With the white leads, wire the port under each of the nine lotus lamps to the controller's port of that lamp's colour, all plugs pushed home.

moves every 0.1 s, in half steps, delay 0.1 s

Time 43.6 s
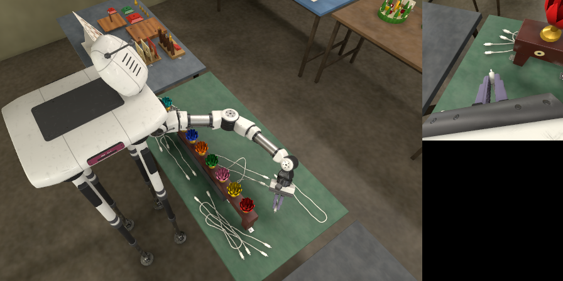C555 R564831380477578441407501538010e511783474

R459494528497538505500
R458496527496538507500
R460500521494536506500
R465504517494536503500
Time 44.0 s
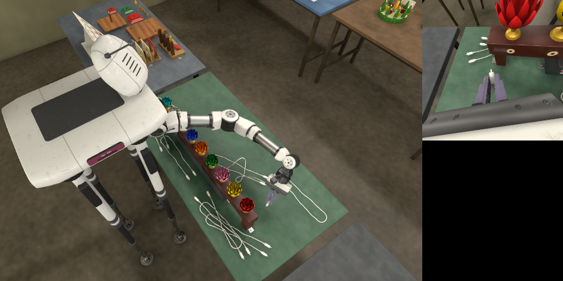C555 R555830385459575448421499562010e511783474

R470506513494532503500
R472508509495528504500
R473512503498524503500
R475514500499518502500
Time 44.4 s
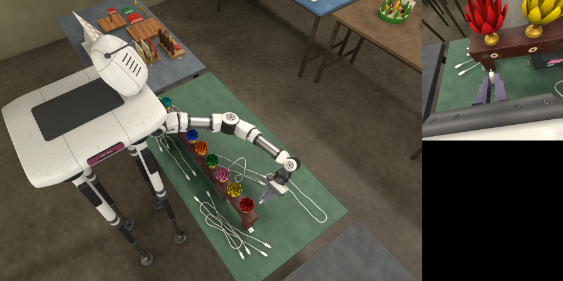C555 R548831388446571456437501578010e511785471

R481512496499512502500
R489510496
R493506496502502501500
hold
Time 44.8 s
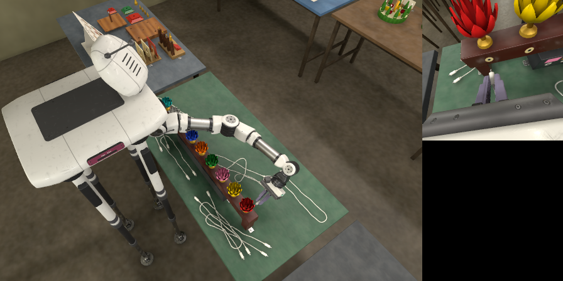C555 R545834387442571460444500583010e511787468

hold
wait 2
R495500497
R491498492
R487496490501502498500
